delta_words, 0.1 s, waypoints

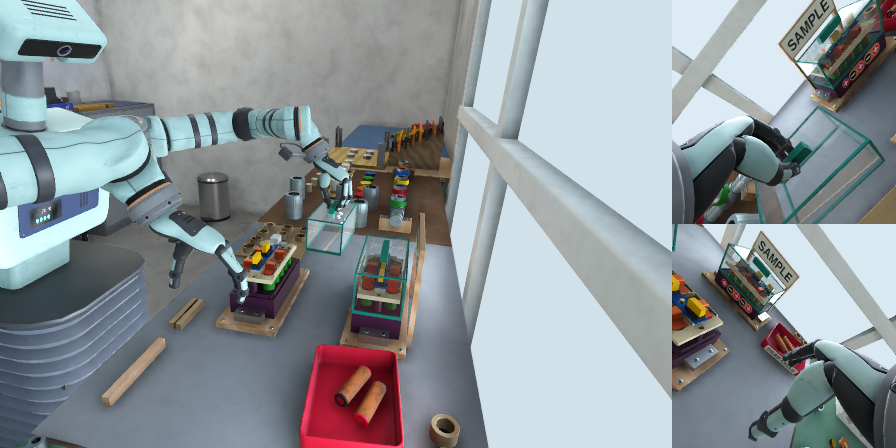R -161 290 455, 0 100 0, 98 0 -20, 81, tips 12 -10 103, 20 88 105, 5 90 105. L 12 302 845, 0 100 0, -97 0 26, 7, tips 13 -29 104, 20 -48 105, 5 -48 106. Base. Camera 426, 2 38 92, 100 -5 0

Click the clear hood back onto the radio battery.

R right 0t500500500i500501500m500500500 L left 9 up 66 near 20 close 7t502485495i499505498m500507496 B500500500
